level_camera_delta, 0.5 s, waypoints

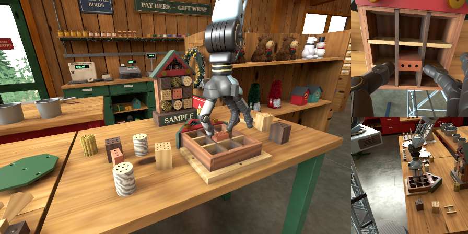R 143 221 503, 3 100 1, 91 -3 41, 56, tips 0 -41 176, 30 102 173, 0 39 178, -30 101 173. Base. Camera 325, -2 33 94, 100 5 0

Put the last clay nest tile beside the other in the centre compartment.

R404468478500442500523t500488500i500522485m500511500r500523485
